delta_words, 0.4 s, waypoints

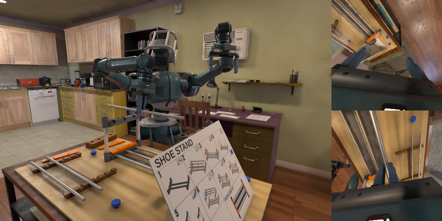R -108 161 796, -12 98 -17, -58 -21 -79, 11. L 278 -9 926, -5 94 -33, 100 7 4, 110. Base. Camera 436, 0 20 98, 100 0 0

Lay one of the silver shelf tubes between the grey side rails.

R right 58 down 36 away 18 tipaway 0 close 11 L right 0
